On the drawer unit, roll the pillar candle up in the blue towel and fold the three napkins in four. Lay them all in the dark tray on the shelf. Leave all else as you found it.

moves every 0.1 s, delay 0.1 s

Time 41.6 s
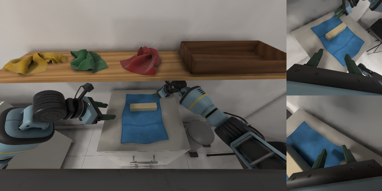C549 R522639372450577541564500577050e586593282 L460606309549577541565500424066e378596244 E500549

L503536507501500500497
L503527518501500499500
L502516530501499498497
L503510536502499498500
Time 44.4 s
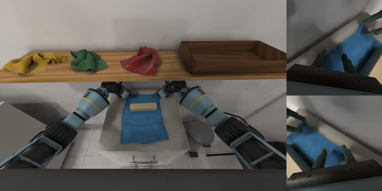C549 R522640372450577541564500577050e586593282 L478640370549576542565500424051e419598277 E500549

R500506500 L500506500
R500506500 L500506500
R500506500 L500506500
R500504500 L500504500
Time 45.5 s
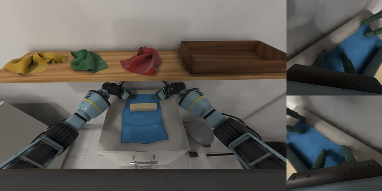C549 R522643372450576541563500577050e584594281 L478643371549576542565500424051e420599277 E500549

hold
R501501500500500499503
R501501500500500499495 L499502500499499500493
hold
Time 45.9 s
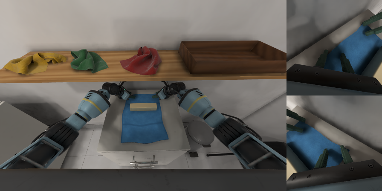C549 R522643372450576541563500577043e584594281 L478643371549576542565500424041e420599277 E500549

R500501501
hold
hold
R500501500500500500492 L499503500500500501492
hold
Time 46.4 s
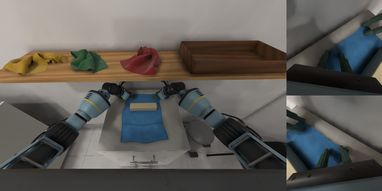C549 R522644372451577541563500577035e584594281 L478643370549576542565500424034e420599277 E500549

hold
hold
R500501501500500500493 L499502500500500500493
hold
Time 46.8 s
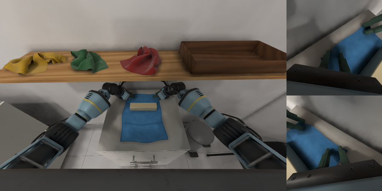C549 R522644372450576541563500577021e584594281 L478643370549576542565500424021e420599277 E500549

L498503501
R501501501499500500492 L498503501499500501492
hold
R500501500
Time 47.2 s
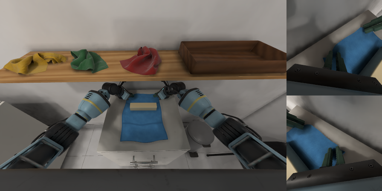C549 R522644372450577541563500577012e584594281 L478643371549576542565500424013e420599277 E500549

hold
hold
R500501501500500500495 L499502500500500500495
hold
R500501500500500500503 L499503500
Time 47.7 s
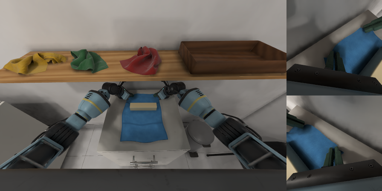C549 R522644372450576541563500577005e584594281 L478643371549576542565500424006e420599277 E500549

R500501500500500500495
hold
hold
hold
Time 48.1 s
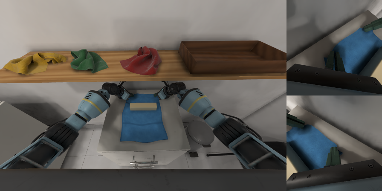C549 R522643372450576541563500577000e584594281 L478643371549576542565500424006e420599277 E500549

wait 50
R500497500 L499499499
R500493499 L499495499
R500491499 L500492499500500501495
R499490499 L500490499
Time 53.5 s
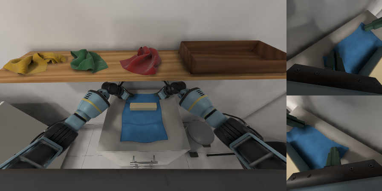C549 R522642371450577541563500577000e585594281 L478642370549576542565500424006e419599277 E500549

R499490499 L500490498
R500491499 L500491498
R500495499 L500494499
R500498499
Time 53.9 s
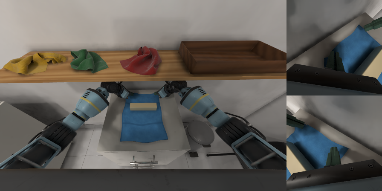C549 R522638371450576541563500577000e587593281 L478638369549577542565500424004e418598277 E500549

hold
hold
R500502501497500495519
R500504501493500491538
R498504501492500490500
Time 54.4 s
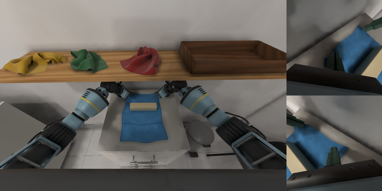C549 R522638371452578540564500577000e586592282 L478638369549577542565500424004e418598277 E500549

R499506501492500490540
R499505501492500490530
R499505501491500490535
R499505501491500490500
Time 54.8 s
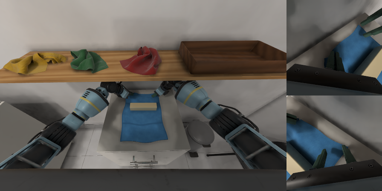C549 R522640372465589530564500577056e578586288 L478638369549577542565500424004e418598277 E500549

R500504501492500491500
R500505500496500494500
R500506500499500498500
R501507499
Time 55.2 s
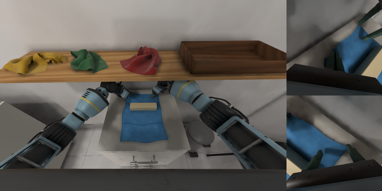C549 R522642372476595520563500577077e568581292 L478638369549577542565500424004e418598277 E500549

R500506500
R500504500
hold
hold
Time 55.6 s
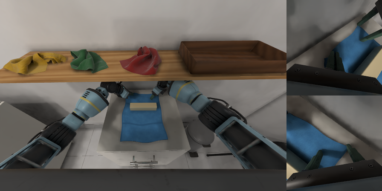C549 R522644372476595520563500577077e568581292 L478638369549577542565500424004e418598277 E500549

hold
R500501500500500500490
hold
R499501500
hold
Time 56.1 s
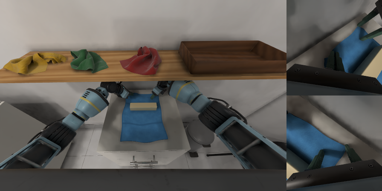C549 R522644372476595520563500577067e568581292 L478638369549577542565500424004e418598277 E500549

R500501500500500500490
R500501499500500500490
hold
hold
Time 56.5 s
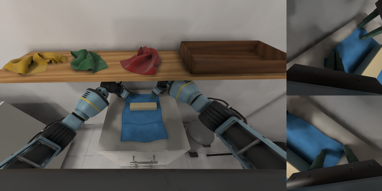C549 R522644372476595520563500577057e568581292 L478638369549577542565500424004e418598277 E500549

R500501500500500500492
hold
R499501500
hold
R500501500500500500490
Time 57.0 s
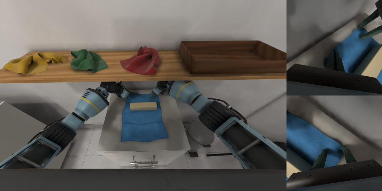C549 R522644371476595520563500577049e568582292 L478638369549577542565500424004e418598277 E500549

R500501499500500500490
R500501499500500500503
hold
hold
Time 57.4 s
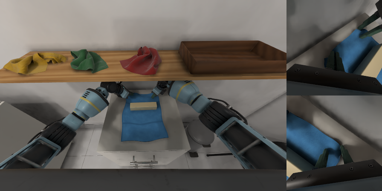C549 R521644371476595520563500577042e568582292 L478638369549577542565500424004e418598277 E500549

R500501500500500500490
R500501500500500500490
R500501500500500499490
hold
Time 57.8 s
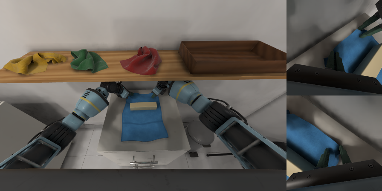C549 R521644371476595520563500577033e569582292 L478638369549577542565500424004e418598277 E500549

R500501500500500500500
hold
R499501500500500500490
R499501499500500500490
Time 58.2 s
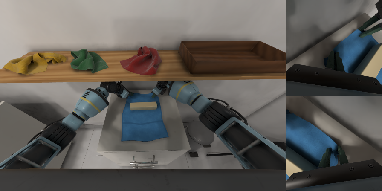C549 R521644371476595520563500577024e568582292 L478638369549577542565500424004e418598277 E500549

hold
hold
hold
R500501500500500500493
hold
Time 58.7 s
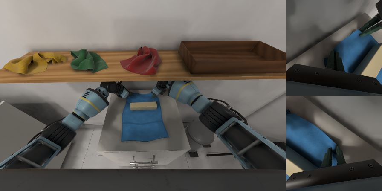C549 R521644371476595520563500577015e569582292 L478638369549577542565500424004e418598277 E500549

hold
R500502500
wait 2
R500501499
hold
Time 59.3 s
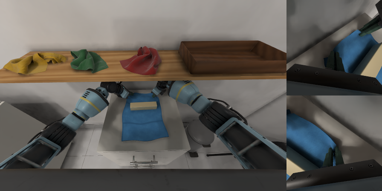C549 R521644371476595520563500577008e569582292 L478638369549577542565500424004e418598277 E500549

R500502500
hold
hold
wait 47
R501496499503501503500 L500498499501500500500
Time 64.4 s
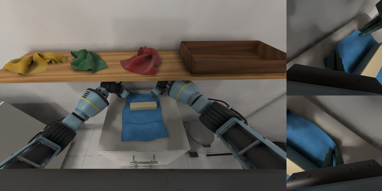C549 R521644370476595520563500577008e569582292 L478638369549577542565500424004e418598277 E500549

R502490497506501507500 L500495498503500500500
R503487496508501509500 L500493497503500500500
R502486496508502509500 L500493497503500500500
R502486497508502509500 L500494497503500500500
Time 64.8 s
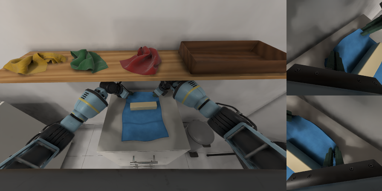C549 R522639369466589530565500576008e581587287 L478635368549575545565503424004e416599275 E500549

R502486496507501509500 L500494496504500500500
R502487493507501508500 L500491493505500500500
R501488490507502507500e518512484 L500488489507500500500
R501488489506502507500e517512483 L500486487508500500500
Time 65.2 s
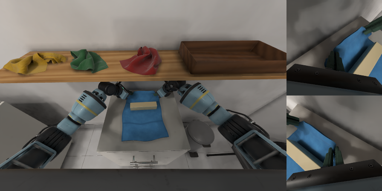C549 R522634366457582539566499575008e588590283 L478632366549572549565507425004e413600273 E500549

R501488489506501507500 L499487486508500500500
R500488489506501507500 L500487486508500500500
R500488489506502507500 L500487487508500501500
R501492487505502506500 L500491486507500501500
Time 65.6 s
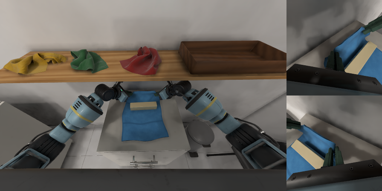C549 R522629362450573547568500573008e595595276 L478626360549565558565517426004e408604267 E500549

R500496486504501504500 L500494485506500500500
R500496487504501504500 L500496484506500500500
R500496487504502504500 L499496484506500500500
R500497487504502504500 L500496484506500500500
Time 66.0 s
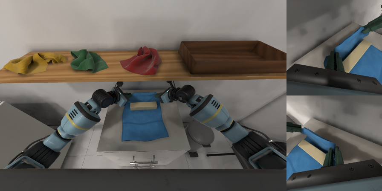C549 R523627356446566553570500572008e601598269 L478623353548560564565524428003e404607261 E500549

R500497487504502504500 L500497485506500500500
R501500488503501503500 L500500485507500500500
R500502488503501503500 L500504484507500500500
R500503489503501503500 L500506484506500500500
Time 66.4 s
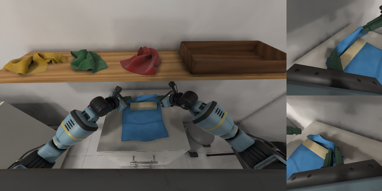C549 R523626350444559558572500570008e605602262 L478623346548553570565532431000e401611251 E500549

R500503493 L500503490
hold
R500500501
R500500500 L500500500
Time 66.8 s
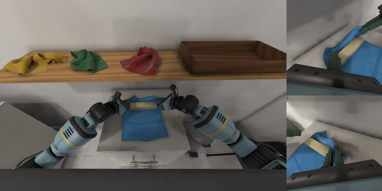C549 R523627348443558559572500569008e606603259 L478624343548551572565534432000e401612248 E500549

hold
hold
L501501506496496498515
L502502512493492496529
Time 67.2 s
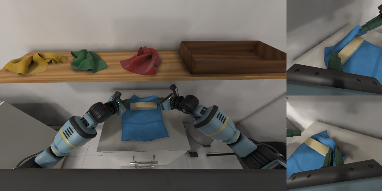C549 R523627348443558559572500569008e606603260 L478624344547552571567532433000e402612249 E500549

L504501515491491495500
L503501515491491495529
L503501514491491496500
L503502514491490496515
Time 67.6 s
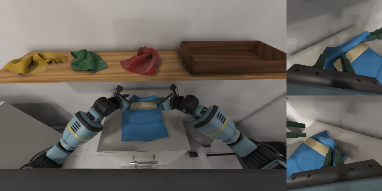C549 R523627348443558559572500569008e606603259 L480624350542558570578518439044e410614254 E500549

L503501514491490495500
L503502514490491495515
L503501514491491496500
L503502514491490496500
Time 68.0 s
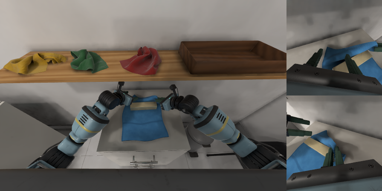C549 R523627348443558559572500569008e606604259 L481625356537564568585506448073e416613258 E500549

L503506516491489499500
L504509518491487502500
L504510519491486503500
L504511518491486503500
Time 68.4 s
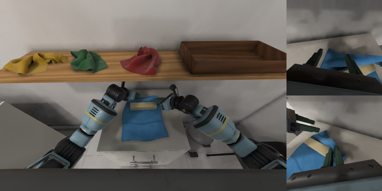C549 R523627348443558559572500569008e606603259 L482628364523574563594499467073e429610267 E500549

L504511518492487503500
L504511517491487503500
L503513511490490503500
L501514505489493502500
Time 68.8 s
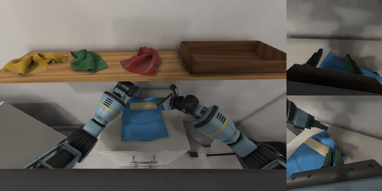C549 R523627348444558559572500569008e606604259 L484633370510582557599499483073e438605273 E500549

L500515502488494502500
L500515501488495501500
L501516501488495501500
L500515501488495501500
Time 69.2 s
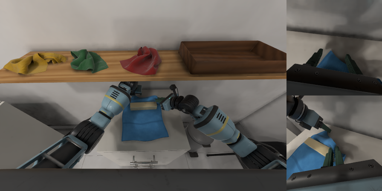C549 R523627348443558559572500569008e606603259 L484641371503592540600500493073e447597281 E500549

L501510501493497501500
L500507500
L500506500
L500506500500500500500
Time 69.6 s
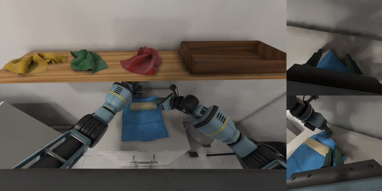C549 R523627348443558559572500569008e606603259 L484644371501594534600500496073e450593283 E500549

L500504500
hold
hold
L500502500500500500490
hold
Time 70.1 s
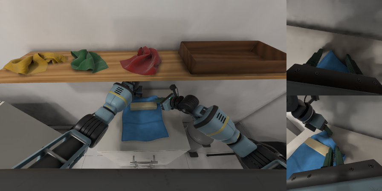C549 R523627348443558559572500569008e606604260 L484645372501594534600500496073e451593283 E500549

hold
hold
L501502500500500499489
hold
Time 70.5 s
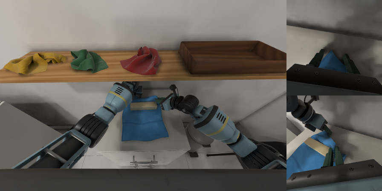C549 R523627348443558559572500569008e606603260 L484645372500594535600501496056e451593283 E500549

hold
hold
L501502500499501499489
hold
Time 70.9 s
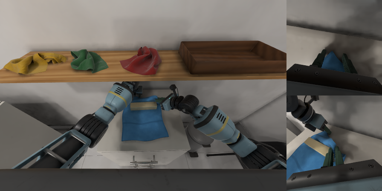C549 R523627348443558559572500569008e606604260 L483645372501594534600501496042e451593283 E500549

hold
hold
L502502500500500499490
hold
L503502500500500499497
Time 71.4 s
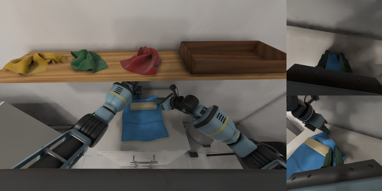C549 R523627348443558559572500569008e606603260 L483645372501594534600501496032e451593283 E500549

hold
hold
L502502499500500499490
hold
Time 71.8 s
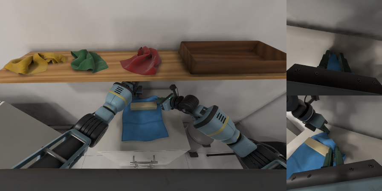C549 R523627348443558559572500569008e606604260 L484645372501594534600501496030e451592283 E500549

hold
hold
L502502500500501499490
hold
